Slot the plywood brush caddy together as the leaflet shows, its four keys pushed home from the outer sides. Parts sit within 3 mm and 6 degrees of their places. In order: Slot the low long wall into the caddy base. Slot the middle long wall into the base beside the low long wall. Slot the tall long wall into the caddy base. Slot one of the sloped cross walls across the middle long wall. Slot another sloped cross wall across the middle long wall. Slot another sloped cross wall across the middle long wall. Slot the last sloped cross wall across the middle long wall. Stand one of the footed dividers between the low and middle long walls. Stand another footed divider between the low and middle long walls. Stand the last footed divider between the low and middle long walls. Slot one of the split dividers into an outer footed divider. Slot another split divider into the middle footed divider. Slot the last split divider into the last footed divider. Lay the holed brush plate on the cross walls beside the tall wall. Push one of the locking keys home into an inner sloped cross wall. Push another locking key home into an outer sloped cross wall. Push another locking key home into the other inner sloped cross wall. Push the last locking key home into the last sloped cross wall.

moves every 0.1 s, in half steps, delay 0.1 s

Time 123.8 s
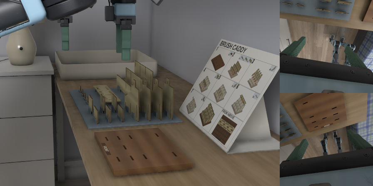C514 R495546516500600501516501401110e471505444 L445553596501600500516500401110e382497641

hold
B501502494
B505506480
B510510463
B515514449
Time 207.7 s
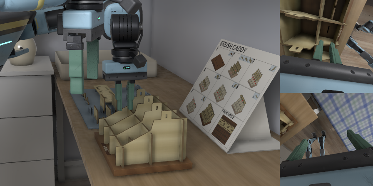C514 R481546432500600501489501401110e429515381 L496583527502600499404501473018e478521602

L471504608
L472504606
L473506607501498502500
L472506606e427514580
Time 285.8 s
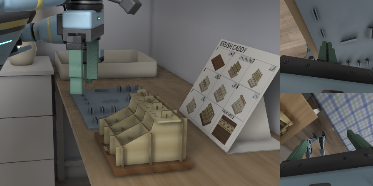C514 R481546432500600501489501401110e429514380 L458594650501600501596499472003e382549654

L535480420500540500500
L537480419500540500500e558486511
L537480419498538501500
L537478419498538501500
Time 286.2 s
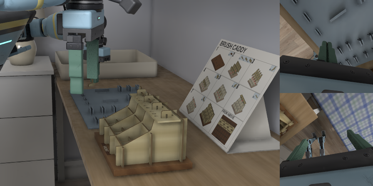C514 R481546432500600501489501401110e429514381 L467589629501600501582500442003e398544657

L537480419498538501500
L535480420498538501500
L535480420497538499500
L537480419499540498500
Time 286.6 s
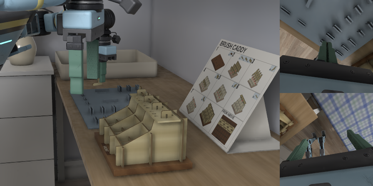C514 R481546432500600501489501401110e429514380 L474585614500600500565500424003e411538657

L537480419500538500500
L536480417500538500500
L535480420498538501500e581464469
L535480420498538501500e578460464
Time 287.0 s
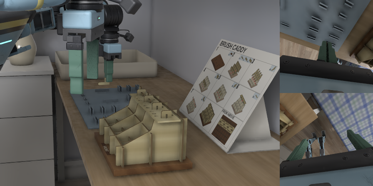C514 R481546432500600501489501401110e429514381 L481580596500600500539500408003e429531652

L537478419500538500500
L537478419499540498500
L535480420497540499500
L535480420498538501500
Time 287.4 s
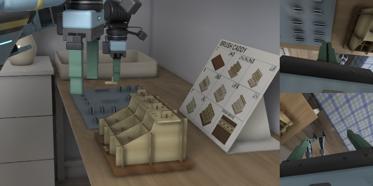C514 R481546432500600501489501401110e429514381 L490575576500600500507500400003e451522639

L537478419500538500500e565470437
L537480419500538500500e561470432
L535480420500538500500
L535482420499538498500
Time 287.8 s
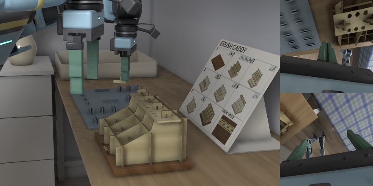C514 R481546432500600501489501401110e429514381 L496571560500600500482500402003e461517628

L535484420497538499500
L536486417498538501500
L535490420500538500500e539490422
L535496420499540498500e534494422
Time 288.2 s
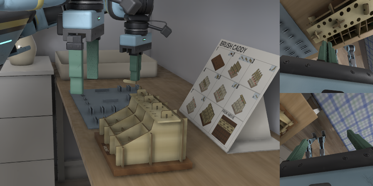C514 R481546432500600501489501401110e429514381 L504567543499600500454499411003e472515612

L535496420499538498500e532502421
L535500420500538500500e529504416
L537502419500538500500e524506414
L535504420499538498500e519508414
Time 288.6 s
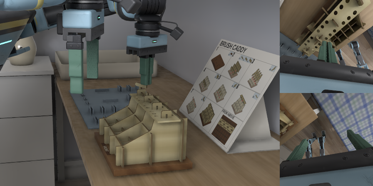C514 R481546432500600501489501401110e429514381 L511566525499600500430500428003e479514594

L535504420499540498500e514510412
L533508425499538498500e509510414
L523520445499536498500
L514528469499532498500
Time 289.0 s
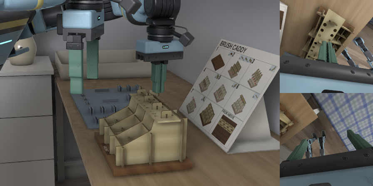C514 R481546432500600501489501401110e429514381 L519568507500600500413500452003e482517574

L507526490498524501500
L502520499498516501500
L500516500500510500500
L500516500500510500500
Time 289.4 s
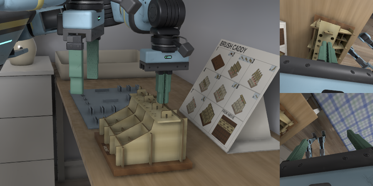C514 R481546432500600501489501401110e429514381 L521573504500600500405500470003e483521570

L500510500
hold
hold
L500508504499500498500
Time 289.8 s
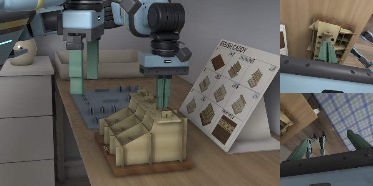C514 R481546432500600501489501401110e429514380 L521575503500600500404500473003e483522570

L500516509498500496500
L498512514
L495504518
L494500520
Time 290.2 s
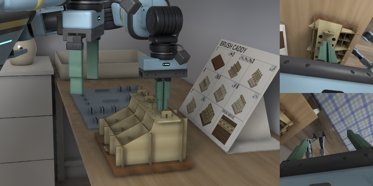C514 R481546432500600501489501401110e429514380 L520577505501600499404501473003e483523573

L494500520
L495500522
L495500522
L495500513
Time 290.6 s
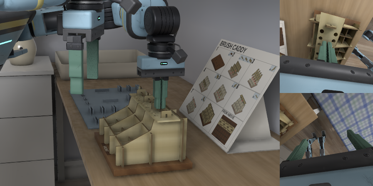C514 R481546432500600501489501401110e429514380 L519577510501600499404501473003e483523580

hold
L500500500502500499500
hold
hold
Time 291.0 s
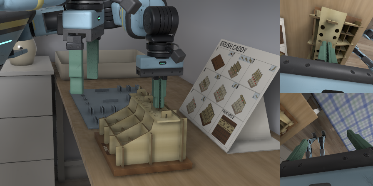C514 R481546432500600501489501401110e429514380 L519577511502600499404501473003e483523580

hold
L500500500500500500515
hold
hold
hold
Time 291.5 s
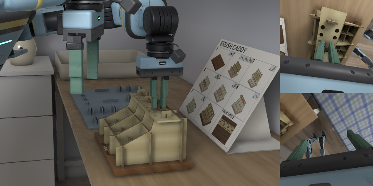C514 R481546432500600501489501401110e429514380 L519577511502600499404502473018e483522580

hold
hold
L500472500e496480500
L498448501500498500500
L494450507500484500500
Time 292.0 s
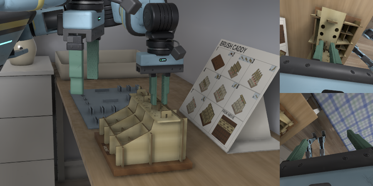C514 R482546432500600501489501401110e429514381 L519572511502600499404502473018e482519580

L491470519500470500500
L483488543500462500500
L475498565500462500500
L469502576500462500500e480488580
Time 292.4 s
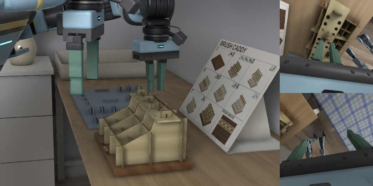C514 R482546432500600501489501401110e429514381 L516568518502600500412502452018e481517585

L465502580501462502500
L463502581501462502500
L465504580501462502500
L465502582500462500500
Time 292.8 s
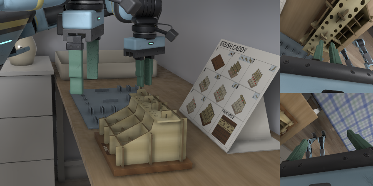C514 R481546432500600501489501401110e429514380 L509569535502600500429501429018e476515603

L465504582500462500500e458498575
L465506580501462502500
L465508580501462502500
L465510580500462500500
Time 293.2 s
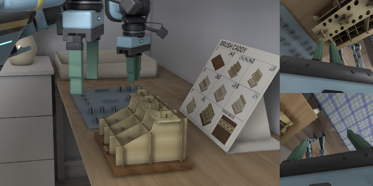C514 R481546432500600501489501401110e429514380 L501570553502600500453501412018e467516620

L465514580500462500500
L465516580501462502500
L465516580501462502500e437514558
L465518580503462501500
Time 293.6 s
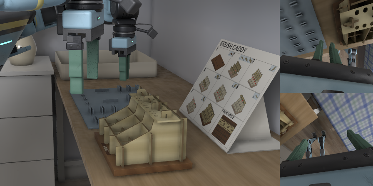C514 R481546432500600501489501401110e429514381 L494573571501600500480500402018e455520635

L465518580502462499500
L465518580500462500500
L465516582501462502500
L465516580501462502500
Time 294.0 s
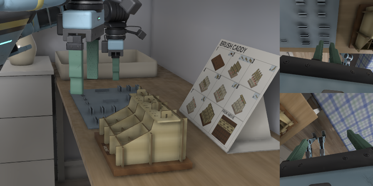C514 R481546432500600501489501401110e429514380 L486577589501600501509500400018e440526647

L465518580500462500500
L465516580500462500500
L465516580500462500500
L465516580500462500500
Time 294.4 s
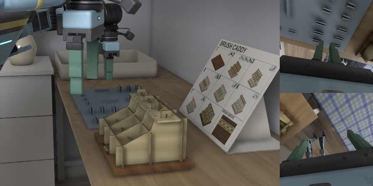C514 R481546432500600501489501401110e429514380 L479580606501600500537500407018e422533655

L465516580503462501500
L465516580503462501500e427536503
L465516580500462500500e428538501
L466516580500462500500
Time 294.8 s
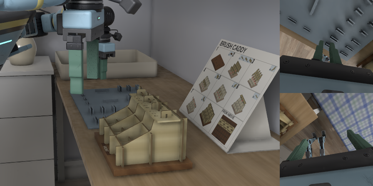C514 R481546432500600501489501401110e429514380 L471584624501600501562500422018e405541657

L465518580501462502500
L464518579500462500500e438506494
L464516579502462499500e441504492
L463516581502462499500e451510490
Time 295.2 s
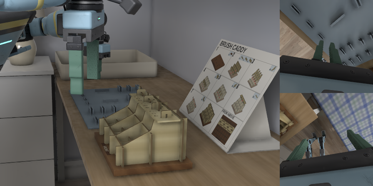C514 R481546432500600501489501401110e429514380 L464588642500600500582500443018e391545657

L465516580500462500500e460512490
L465518580500462500500e464510490
L466516580503462501500e467508491
L466516580502462499500e474506492
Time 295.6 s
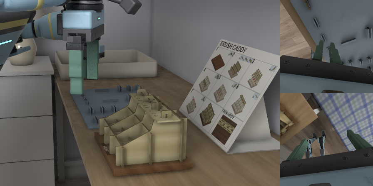C514 R481546432500600501489501401110e429514380 L455592661500600500596500472018e380548654

L465516580500462500500e481508493
L465516580500462500500
L466516578502462499500
L466520573503462501500
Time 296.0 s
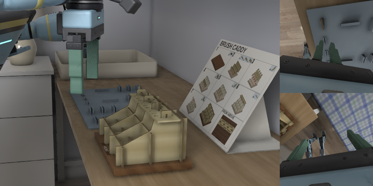C514 R481546432500600501489501401110e429514380 L449595677500600500600500497018e377549653

L472524564502462499500
L483532539500466500500e502510499
L492534517500474500500
L500520504502486499500
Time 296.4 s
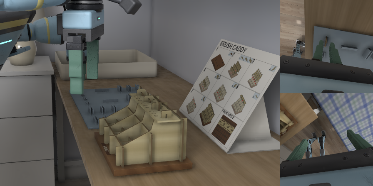C514 R481546432500600501489501401110e429514380 L444602688500600499597500525018e376550653

hold
hold
hold
L500514500
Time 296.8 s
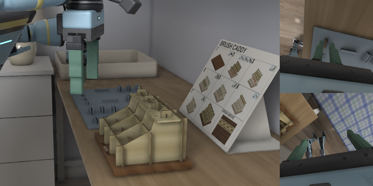C514 R481546432500600501489501401110e429514380 L444603688501600500596499528018e376550653

L499526498
L497530499
L498528501
L500518500500498500500
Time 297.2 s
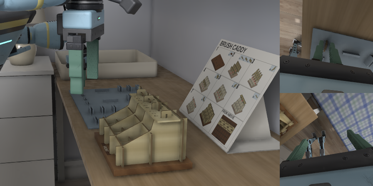C514 R481546432500600501489501401110e429514380 L444608688501600500596499527018e376550653

L500510500
L500504500500500500500
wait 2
L500500500500500500482
hold
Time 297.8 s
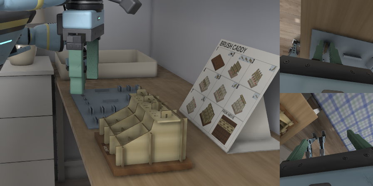C514 R481546432500600501489501401110e429514380 L444610688500600500596500528018e376551653

hold
hold
L500500500
hold
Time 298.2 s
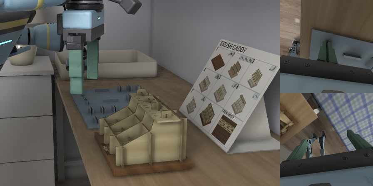C514 R481546432500600501489501401110e429514380 L444610688500600500596500528003e376551653

hold
L500472500e500502500
L502448499500502500500e500500500
L502452495498516501500
L506470489498532501500
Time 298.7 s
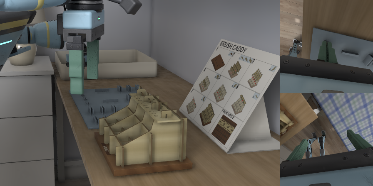C514 R481546432500600501489501401110e429514381 L444605688501600500596499528003e376551653

L515478466500538500500
L526478442500538500500
L533478419498540501500e505500502
L540478406498540501500e511500504
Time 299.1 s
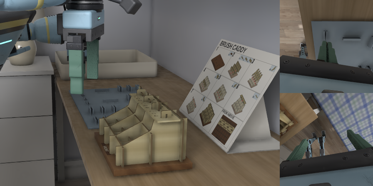C514 R481546432500600501489501401110e429514380 L447599681500600500600500502003e375549653

L541480404498538501500e519494507
L541480404498538501500e524492509
L543480403497538499500e534490511
L543478403497538499500e541488512
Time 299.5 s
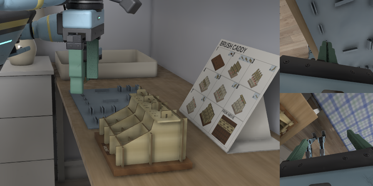C514 R481546432500600501489501401110e429514381 L455594660500600500596500473003e379548654

L541478404500538500500e550486512
L541480404500540500500e561484512
L543480403498540501500e565484512
L543478403498538501500
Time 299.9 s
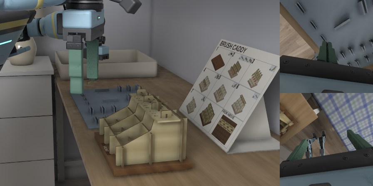C514 R481546432500600501489501401110e429514381 L464589639500600501584500446003e390545657

L541478404498538501500
L541480404497538499500
L541480404497538499500
L542478401500540500500
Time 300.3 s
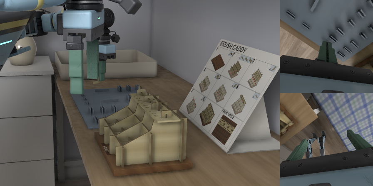C514 R481546432500600501489501401110e429514381 L474584615500600500562500422003e413537657

L543478403500540500500
L543480403498538501500e597462471
L541480404497538499500e595460462
L541478404499538498500e593458454
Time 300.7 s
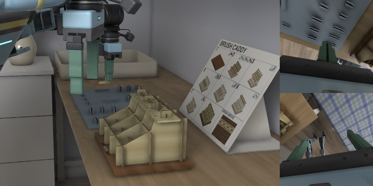C514 R481546432500600501489501401110e429514381 L481580596499600500540500408003e430531652

L540478402500538500500
L541478404498538501500
L541478404497538499500
L541476404497538499500
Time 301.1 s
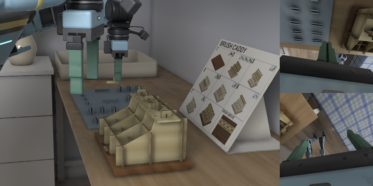C514 R481546432500600501489501401110e429514381 L490575575499600500511500401003e450523640

L540478402500540500500
L540482402500540500500e566476419
L541486404499538498500e558478416
L541486404499538498500e553486414
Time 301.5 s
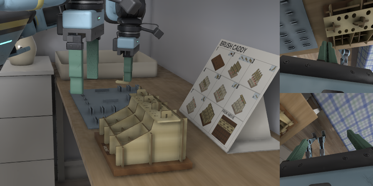C514 R481546432500600501489501401110e429514381 L499570554499600500482500402003e466518623

L540490402497538499500e548492409
L541492404497538499500
L541496404500540500500
L541496404500540500500
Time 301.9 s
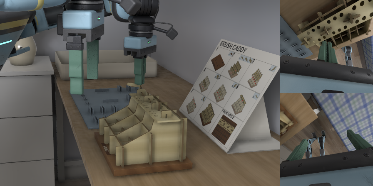C514 R481546432500600501489501401110e429514381 L507568533499600500455499411003e476516603

L541498404499538498500
L541498404499538498500e516502393
L541500404499538498500e509504388
L539502404499538498500e501510387
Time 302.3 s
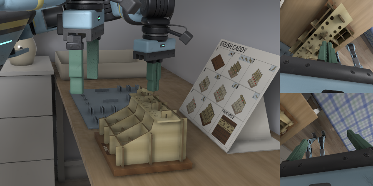C514 R481546432500600501489501401110e429514381 L516567511499600500430499428003e482517579

L538504412499536498500e492514389
L538504416499534498500e482516385
L530512436499532498500
L518526458499532498500
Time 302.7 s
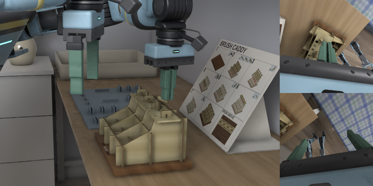C514 R481546432500600501489501401110e429514381 L524568491499600500413499450003e480520554

L511528482499526498500
L505524496499518498500
L502518499500512500500
L500516500500510500500
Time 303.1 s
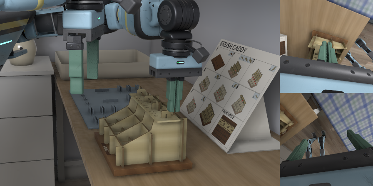C514 R481546432500600501489501401110e429514381 L526573486500600500405500469003e478525545

L500512500500508500500
L501506502
hold
hold
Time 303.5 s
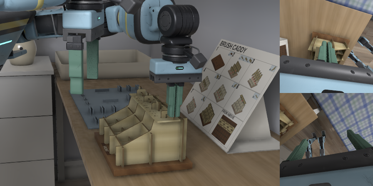C514 R481546432500600501489501401110e429514381 L526575486500600500404500473003e478526545

L498508505499500498500
L494514511496500497500
L494510516
L494502516
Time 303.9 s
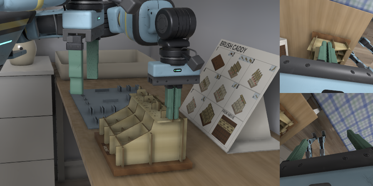C514 R481546432500600501489501401110e429514380 L526577488501600498404501473003e480526551

L494500516500500500500
L494500520
L494500525
L495500522e504488527
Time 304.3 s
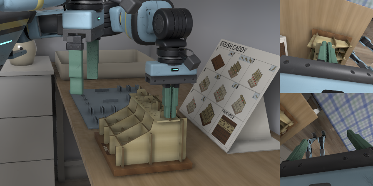C514 R481546432500600501489501401110e429514380 L524577491501600498404501473003e481526556

L495500513e501490517
hold
hold
hold
hold
